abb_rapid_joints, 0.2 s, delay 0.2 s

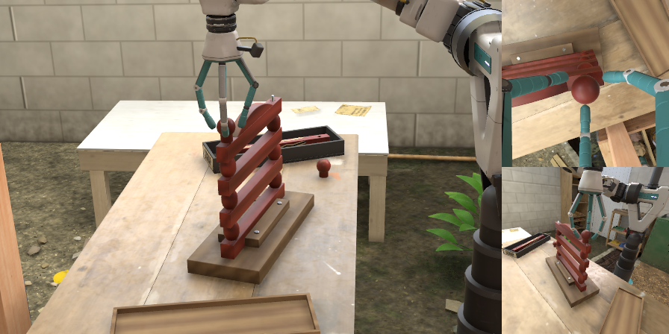R joints 117 34 -100 105 110 -89 40, 570 -99 1054, 0 0 -100, 88 48 0, 54, tips 0 -33 199, 29 17 199, -29 17 199. Torso joints 322. Base. Camera 494 1457 1612, 2 -92 -39, -100 0 -4
MoveAbsJ [117.2,34.3,-99.5,105.0,109.7,-89.0,40.2], vmax, fine, tool0;
g_MoveTo 54.1;
Set_thumb [0.0,-33.3,199.2];
Set_index [28.8,16.9,199.0];
Set_middle [-29.3,16.6,199.4];
Set_torso [322.1];
Set_base [0.0,0.0,0.0];

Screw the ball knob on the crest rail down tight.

MoveAbsJ [112.8,34.6,-94.1,104.8,107.1,-93.0,-14.3], vmax, fine, tool0;
g_MoveTo 54.3;
Set_thumb [0.0,-32.8,199.2];
Set_index [28.9,16.9,199.0];
Set_middle [-29.6,17.2,199.6];
